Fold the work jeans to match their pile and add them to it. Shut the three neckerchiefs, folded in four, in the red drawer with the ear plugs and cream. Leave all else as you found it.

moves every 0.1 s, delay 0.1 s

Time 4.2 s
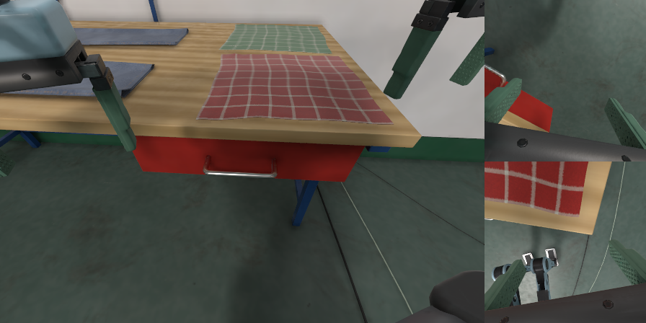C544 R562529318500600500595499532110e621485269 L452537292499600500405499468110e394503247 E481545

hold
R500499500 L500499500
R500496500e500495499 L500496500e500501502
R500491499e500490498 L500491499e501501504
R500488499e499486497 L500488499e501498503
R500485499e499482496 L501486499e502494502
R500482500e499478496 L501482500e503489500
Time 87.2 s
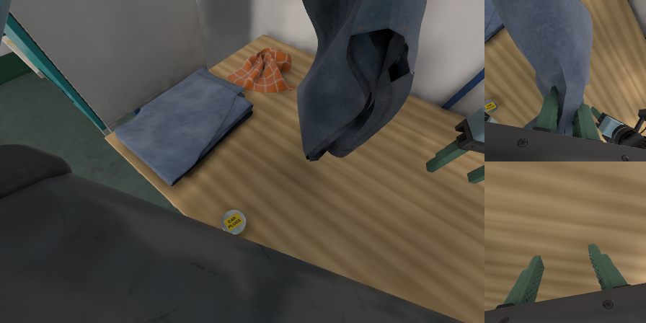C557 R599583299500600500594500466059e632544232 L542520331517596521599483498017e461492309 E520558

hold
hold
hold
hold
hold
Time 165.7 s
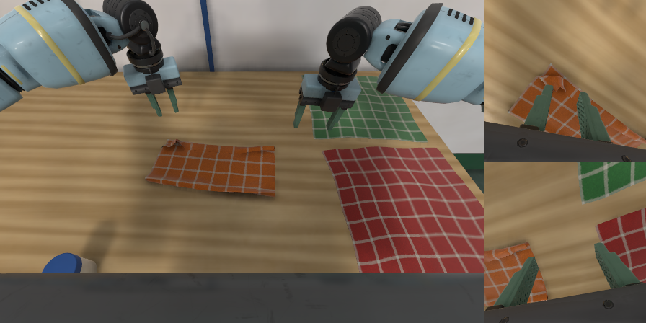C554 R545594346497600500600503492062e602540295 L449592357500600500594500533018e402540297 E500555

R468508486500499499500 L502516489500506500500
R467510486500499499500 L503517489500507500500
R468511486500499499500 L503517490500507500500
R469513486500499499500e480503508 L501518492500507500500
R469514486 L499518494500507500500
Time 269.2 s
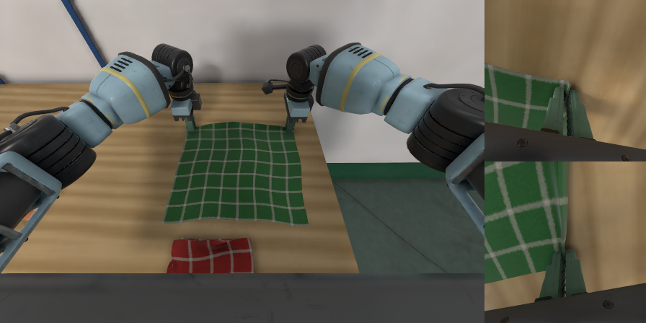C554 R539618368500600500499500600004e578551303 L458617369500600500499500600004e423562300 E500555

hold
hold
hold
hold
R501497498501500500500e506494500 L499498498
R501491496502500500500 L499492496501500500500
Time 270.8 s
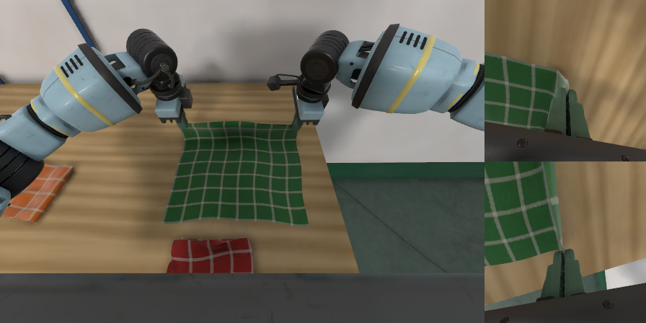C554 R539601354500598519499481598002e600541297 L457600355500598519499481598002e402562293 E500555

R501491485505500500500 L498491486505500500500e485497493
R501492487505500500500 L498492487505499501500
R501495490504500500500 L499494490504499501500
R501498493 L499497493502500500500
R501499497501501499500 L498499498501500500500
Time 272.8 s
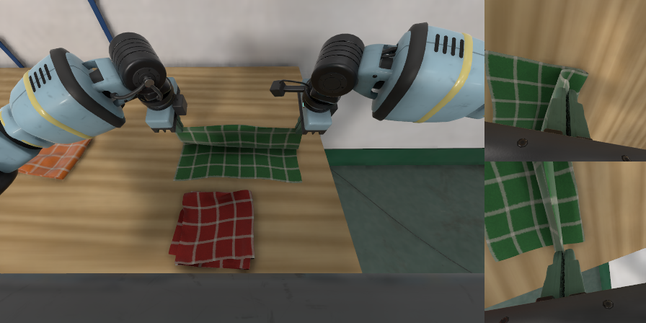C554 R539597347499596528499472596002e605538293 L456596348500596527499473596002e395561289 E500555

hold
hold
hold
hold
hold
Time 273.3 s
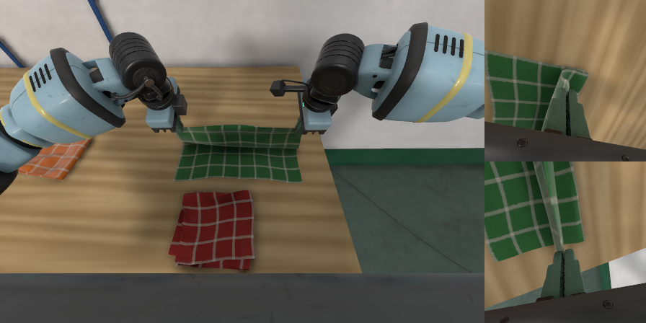C554 R539597347499596528499472596002e605538294 L456596348500596527499473596002e395561290 E500555

R500502496503500500500 L500501496503500500500
R500504492505500500500 L500504493505500500500
R501506488507500500500 L499506489507500500500
R501508487509500499500 L499508488509500501500
R500510486510500499500 L499509487510500501500
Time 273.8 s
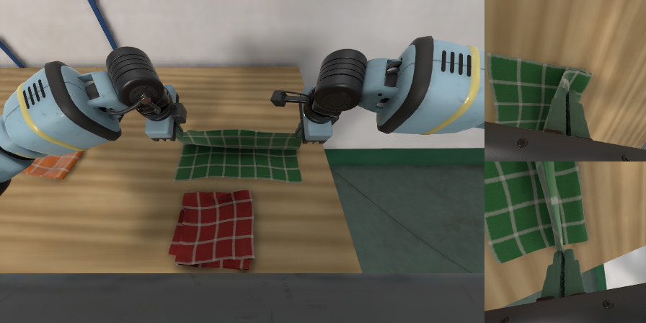C554 R539599343499593538499462593002e609540291 L457598343500593538499462593002e391564286 E500555

R500510486510500500500 L499510487510499501500
R500510487510500500500 L499510488510499501500
R501511487509500500500 L499512488510500501500
R501512487509500500500 L499513487509500500500
R500512488508501500500 L500512488508500500500
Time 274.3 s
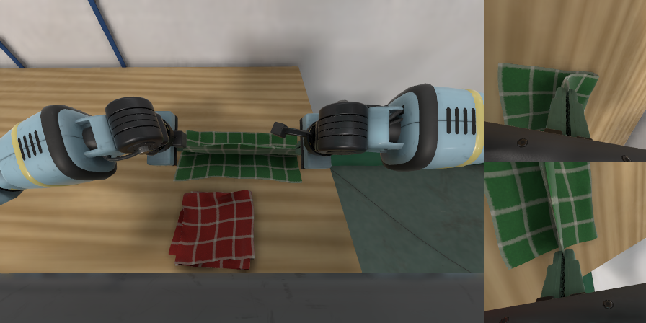C554 R539605335499584554499446584002e613545288 L456604336500584554499446584002e386569280 E500555

R500513489508501500500 L499513489508500500500
R500513490508500500500 L499513490508500500500
R500512490507500500500e499509499 L500513491507500501500
R501510492505500500500 L499510493506499501500
R500508495504500500500 L499508494504500500500
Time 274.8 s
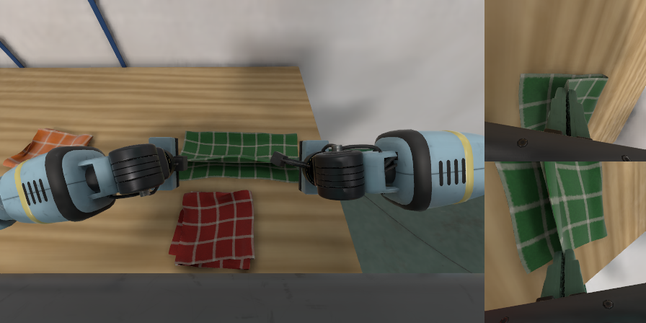C554 R539611330499576565499435576002e613551287 L456610331499576565499435576002e384575274 E500555

R500505496503500500500 L500505496503500500500
R500502498 L500503498e499499500
hold
hold
hold
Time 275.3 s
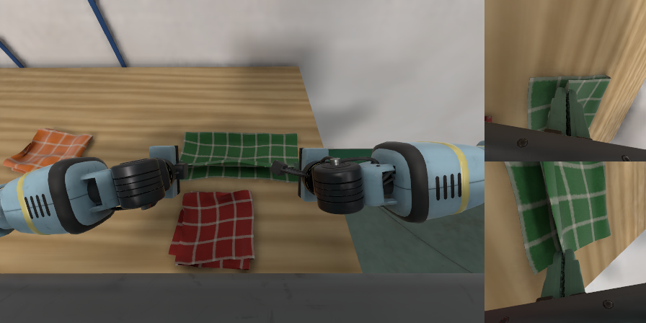C554 R539612329499574567499433574002e613553287 L457612330499574567499433574002e383575273 E500555

hold
R501499496501500499525 L499498496501500500525
R502497491 L498497491
R502496489501500500500 L498496489501500500500
R502495489 L499495489
R501495489 L499495489
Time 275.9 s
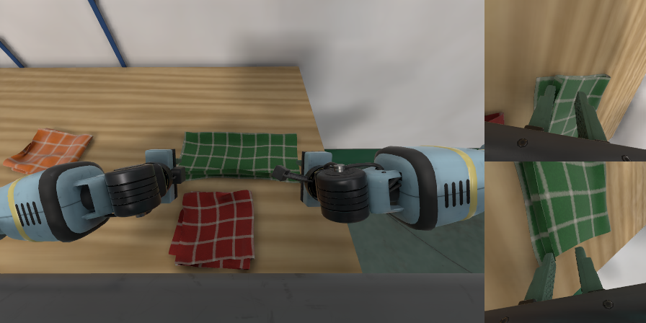C554 R539611324499573568499432573027e615553286 L456610325499573568499432573027e382575272 E500555

R501495490 L499495490
R500495489499500500500 L500495490499500500500
R500494489 L500495489
R501494490 L500494490
R501495490 L500494490
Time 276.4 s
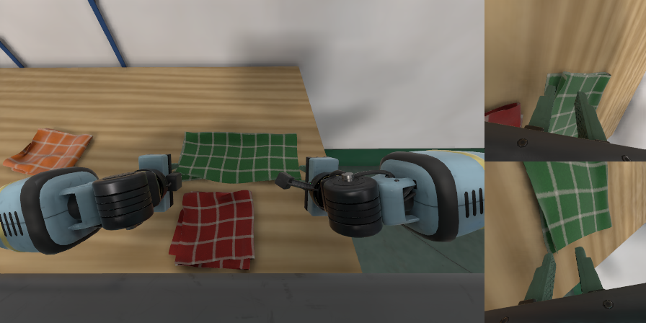C554 R540608319499574567499433574027e615552285 L456607320500574567499433574027e381575271 E500555

R501495490 L500494490
R500495491 L499495490499500500500
R500496494 L499497494
R500499498499500500500
hold
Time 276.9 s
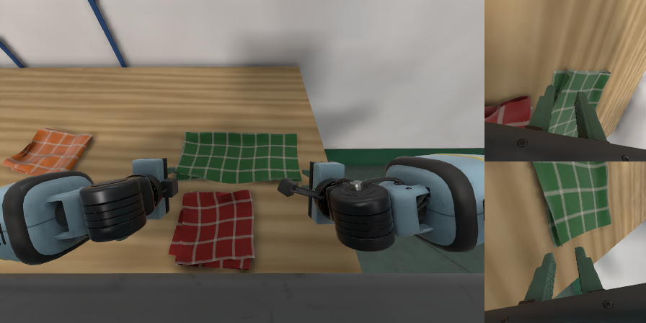C554 R540605315499574567499433574027e616552285 L455605316500574567499433574027e380575271 E500555

hold
R500494496498503502519e499494502 L501493497498503503519
R500488492495506504500 L502486494495506505500
R500485491492509507500 L504483494492509507500
R500486492490511508500 L506484496491511508500
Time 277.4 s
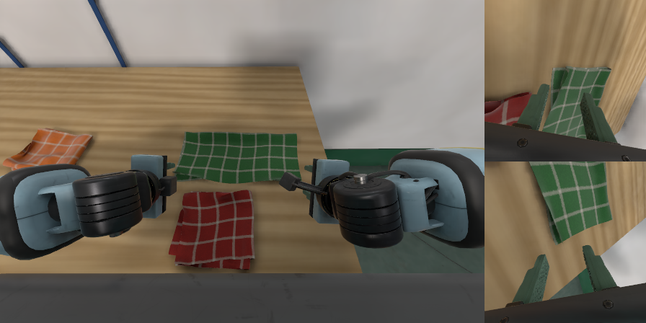C554 R540601312500579562510439578046e616549286 L456600314500579562510439578046e382571274 E500555

R500489494490512508500 L508488498490513508500
R500494496491513508500 L508493499490513507500
R499498499493514508500 L509497502491514505500
R498500501494514507500 L510500504492515504500
R497500501495514506500 L513501507492516504500e506491509
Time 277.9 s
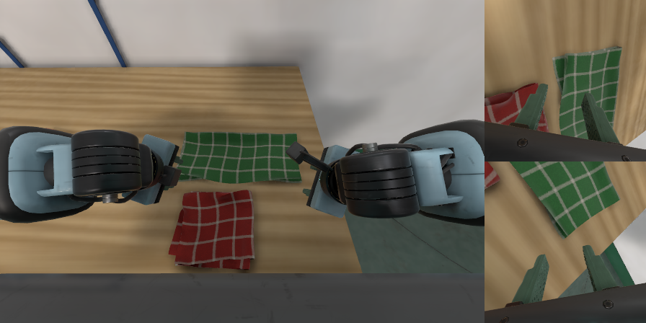C554 R539598310501587549538455581046e616549286 L461597314503588547537456582046e385566280 E500555

R496501501495514506500 L516501509491516503500
R494502501495514506500 L519501511491515503500
R493502501494514507500 L523502513492515503500
R492501501494514507500 L526502516492515503500
R492502502495514506500e492502506 L528502517492515503500
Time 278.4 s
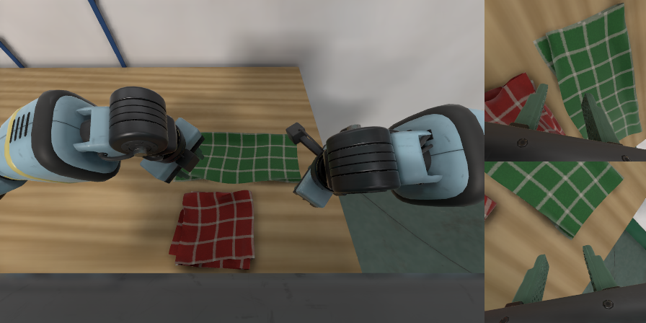C554 R536599311502592539564469570046e612552288 L472598321509595529563472573046e395564289 E500555

R491502502495514506500 L530502519492515503500
R490502502495514507500 L532503520492516503500
R489503502495514507500 L533503521492515503500
R489504502495514506500 L534504521493514503500
R489503503495513506500 L535504522493514503500
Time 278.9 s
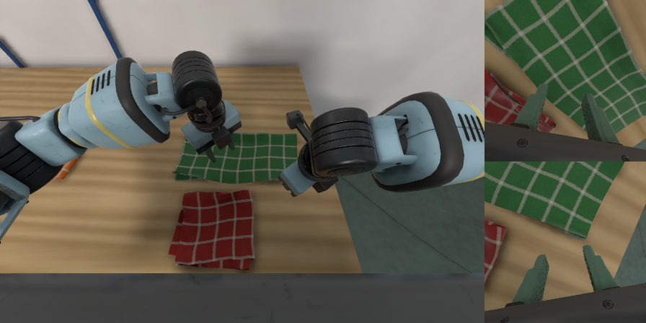C554 R530600312500595530583484553046e607554291 L490600332508599511583487555046e416561299 E500555

R489503503495512506500 L534505522493514502500
R489504503495512506500 L534504522494513502500
R490504502496512505500 L533505522494513502500
R491503503497510504500 L529504519495511502500
R492503502497508504500 L525504516496509502500
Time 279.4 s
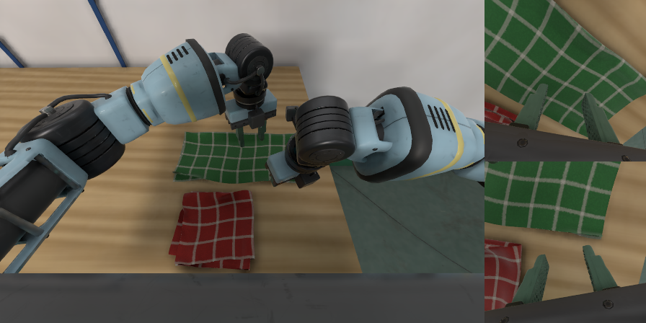C554 R525602314496597522594496533046e602558293 L508602344505600495594497534046e443555303 E500555

R494502501497506503500 L519503513497507502500
R496501501498504502500 L512502509499504501500
R498501501 L505501504500502500500
R499500500500501501500
R500500500 L500500501
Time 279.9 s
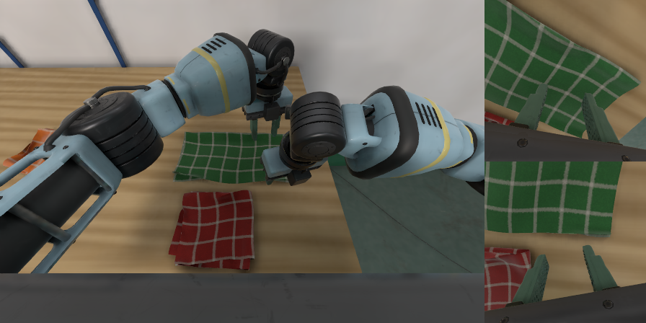C554 R523603314494598520596500527046e601560293 L514603348502600491597500526046e455552301 E500555

L500500501
hold
B501500499
B505504490
B513511473
B522519456
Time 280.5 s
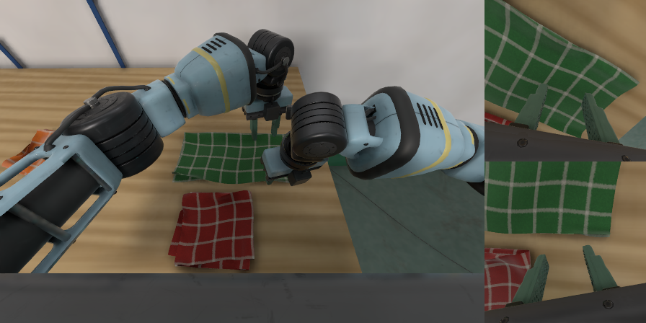C554 R523603314494598520596501526046e601560293 L514603348502600492596500526046e455552304 E500555

B528523445
B530524441
B527522445
B521518455
B513511473
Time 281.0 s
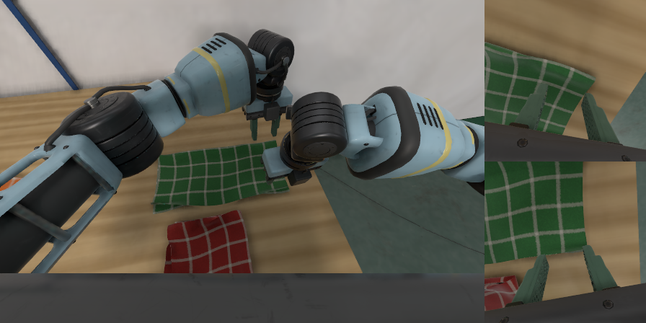C554 R523603314494598520596500526046e602559292 L514603348502600491596500526046e456552302 E500555

B505504490
hold
hold
hold
hold
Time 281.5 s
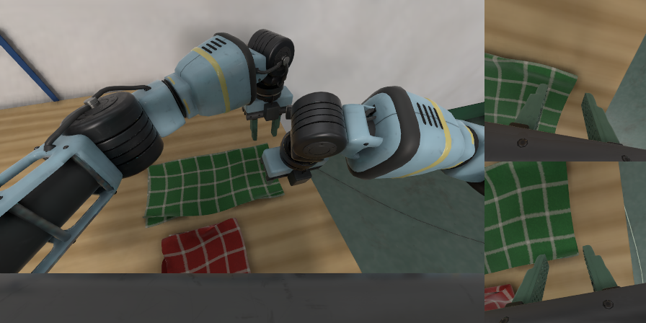C554 R523603314494598520596501526046e601560293 L514603348502600492596500526046e455552302 E500555

hold
hold
R500506500 L501505499
R500512500 L501511498
R500515500 L501515497
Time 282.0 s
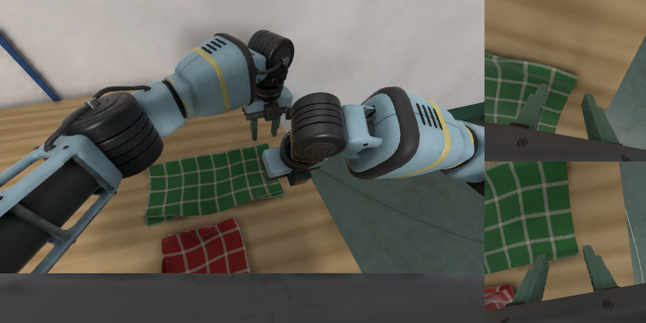C554 R523605314494598520596500526046e601561293 L514605348503600491596500526046e455553301 E500555

R500515500 L501515497
R500516500 L501516497
R500516500 L501515498
R499514500 L501514499
R500512500 L501512499
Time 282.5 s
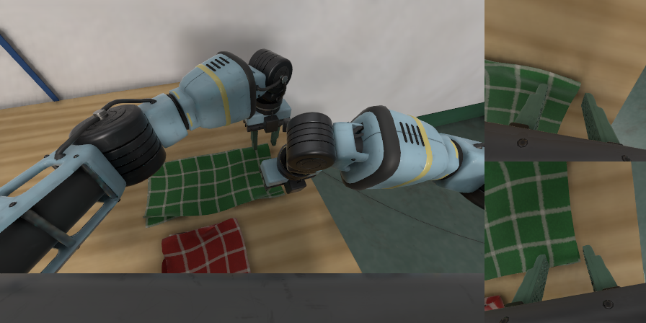C554 R523613314494598520596500527046e601565291 L514613346502600491596500526046e456558300 E500555

R500510500 L500510499
R500507500 L500507500
R499505500 L500505500
R500504500 L500504500
R500503500 L500504500
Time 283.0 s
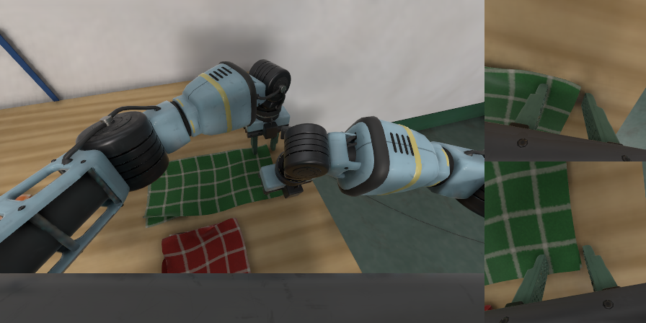C554 R523617314494598520596500527046e601567290 L514617346502600492596500526046e456559300 E500555

hold
hold
R499503500500500499477 L499504499500500500477
R498503499 L497504499
R498502499 L497503499
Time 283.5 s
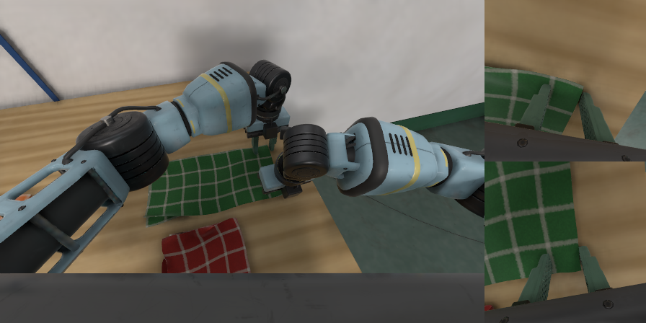C554 R522617314494598520596500527023e601567291 L514617346501600492596501526025e456559300 E500555

R498503499 L497503499
hold
hold
hold
R498502499500500500490 L498503500499500500490
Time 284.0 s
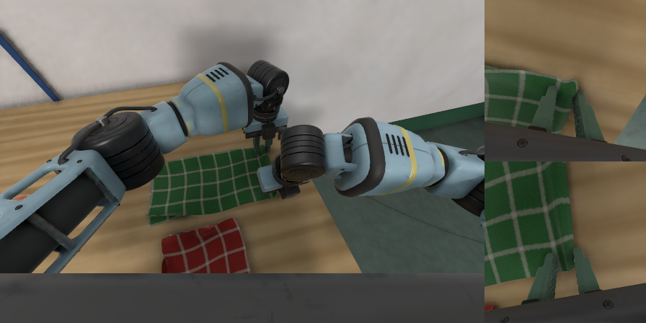C554 R522617314494598520596500527023e600568291 L513617346502600492596500526023e454560300 E500555

R497502499500500500490 L496503500499500500490
R497502499499500500493 L496503499500500500491
R497502499499500500494 L496503499500500500494
hold
L498503500500500500495
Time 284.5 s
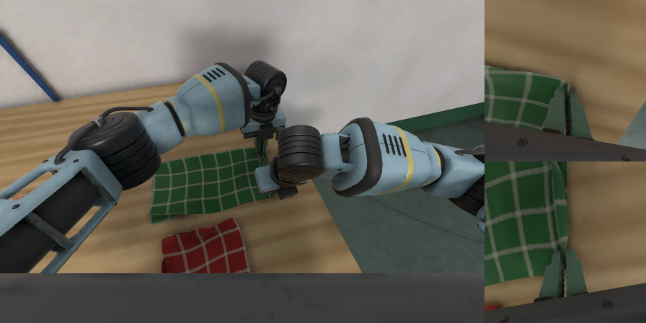C554 R520617314494598520596500526005e599568292 L512617346502600492596500526005e452560301 E500555

hold
hold
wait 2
R499497499500500498500 L498498500500500499500
R498492499501500497500 L497492500500499497500
R497488499501500497500 L497487500500499497500
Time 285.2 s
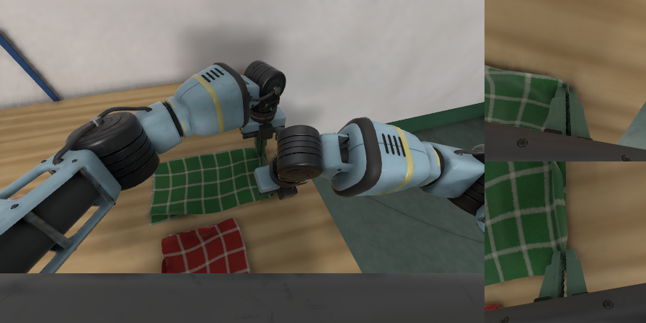C554 R520616313496598521596499526005e597567292 L511616345503600492596499526002e449560301 E500555

R497486499501501497500e491489508 L496486500501500497500
R496486498501501496500 L496486499501500496500
R495487498501500495500 L494486499501500495500
R493487498501500495500 L493486500501500495500
R493487498501501495500 L492488500501500495500
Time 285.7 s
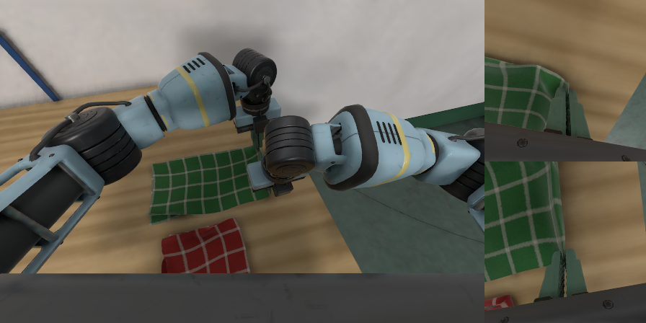C554 R517609313503597523596491526005e591562297 L509608345511599494596491527002e441559302 E500555

R493488498501501495500e484485510 L492488499501500495500
R493490498501500496500e486478510 L492489499501500496500
R494492498500500497500e489481507 L494491500501499497500
R496494498500500498500e492486505 L496494500
L498498500500500499500
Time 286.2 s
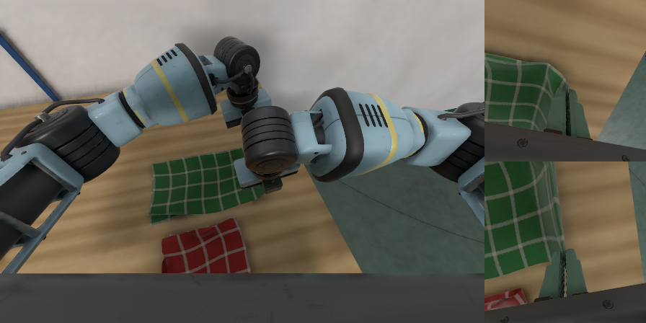C554 R514603312510596525596483524005e584553301 L505602344518598496595484527002e433559302 E500555

hold
L500499501
hold
hold
L500501501 B499503500
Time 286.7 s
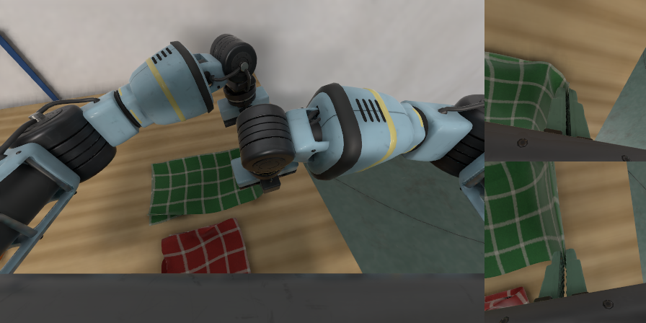C554 R514603312511596525595483525005e584553301 L505602344519598496595483527002e433558302 E500555

B498508500
B497513500
B495518500
B494523500
B494528500
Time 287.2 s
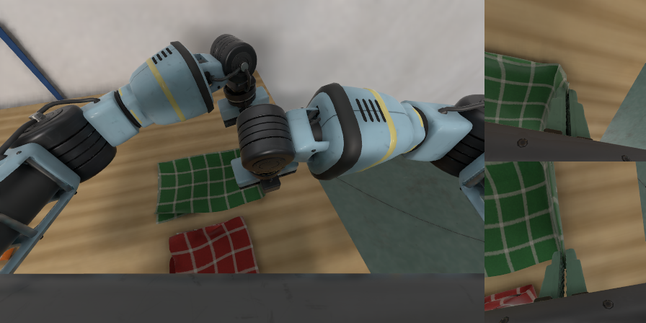C554 R514603312511596525595483525005e582553301 L505602344519598496595483527002e431559301 E500555

B493531500
B492533500
B492534500
B491535500
B491535500
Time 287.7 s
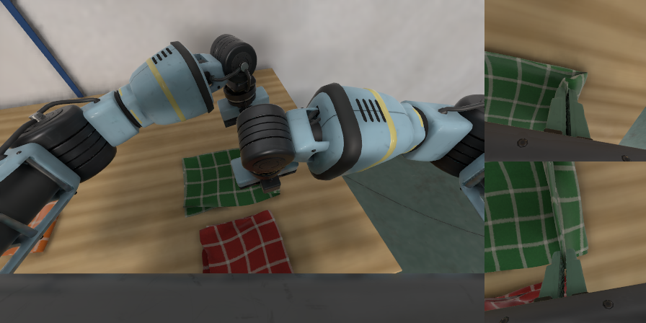C554 R514603312511596525595483525005e582553301 L505602344519598496595483527002e431559302 E500555

B492535500
B493533500
R500500500 B493530500
B493527500
B494522500
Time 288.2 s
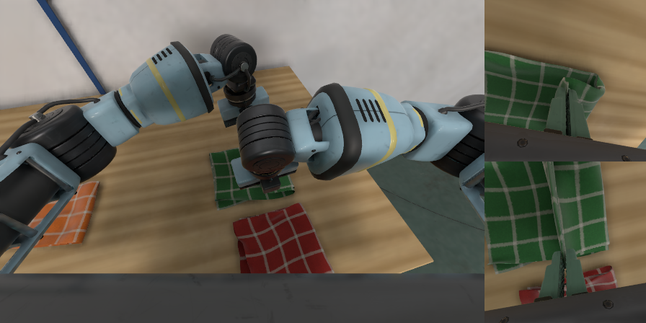C554 R514603312511596525595483524005e583553301 L505602344519598496595483527002e432559302 E500555

B496518500
B497513500
B498508500
hold
hold
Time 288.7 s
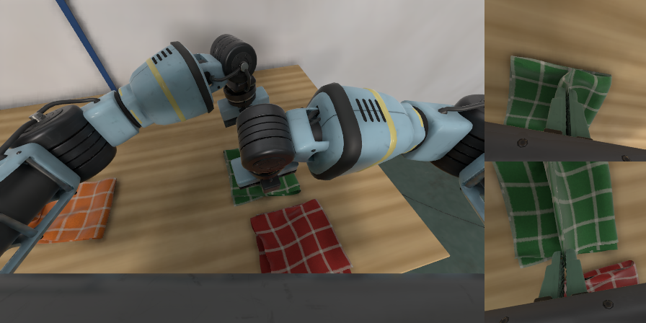C554 R514602312511596525595483524005e584553301 L505602344519598496595483527002e433559302 E500555

hold
hold
hold
hold
hold
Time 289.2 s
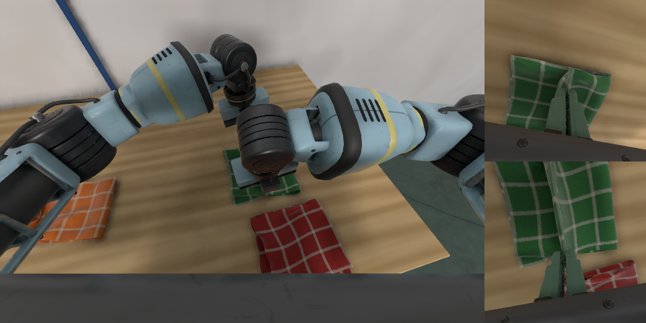C554 R514602312511596525595483525005e584553301 L505602344519598496595483527002e433559302 E500555

R497501499501500498500e492497502 L498501500501500497500
R494502499502501495500e484491505 L495502499501500495500
R492503498502501492500e476485507 L492504499502499492500
R491505498502501490500e472481508 L491505499503499490500
R491505498502501490500e469481506 L491506499503499490500
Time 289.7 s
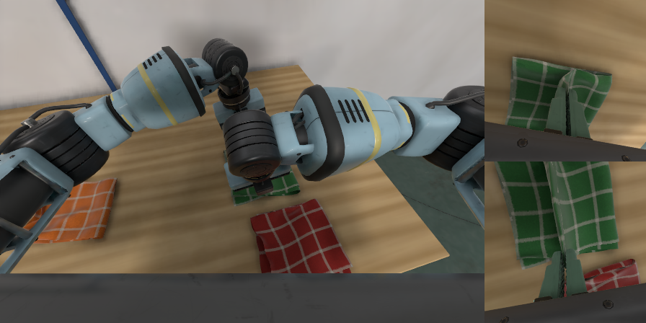C554 R511604311519594527594474523005e574547304 L502603344527596498593474527002e424563300 E500555

R492505497502501490500e469482504 L492506499503500490500
R493505498502501490500e468483502 L494506500503500490500
R494506498502501490500e469484501 L494507500503499490500
R494506498503501491500e468484499 L494506500503499489500
R495507498503501491500e471486498 L494507500503499489500
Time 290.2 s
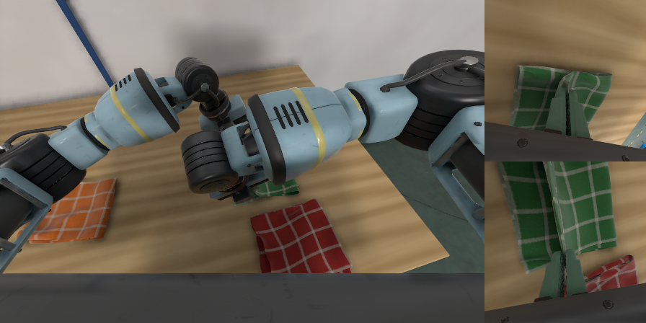C554 R507607310537587531587456519005e557537305 L498606343545589504586456526002e413571294 E500555

R495507498502501491500e469487496 L495506500503499490500
R496507498502501491500 L496508500502499490500
R496505499502501492500 L497506501502500491500
R497506498501501493500 L497507500502500492500
R498505498501501495500 L498504500502499494500
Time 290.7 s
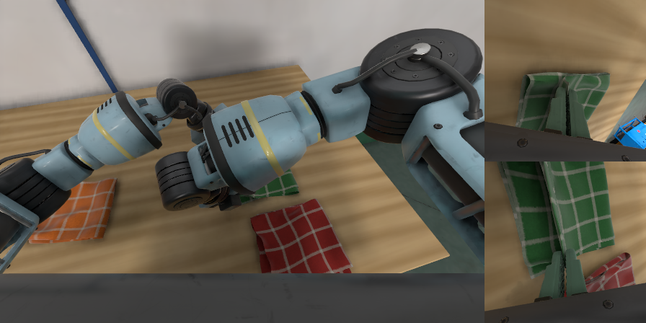C554 R505610310552578535579441515005e544536303 L496610343560580507577440524002e406578288 E500555

R499504498501500497500 L498503501502499496500
hold
L500501501
hold
hold
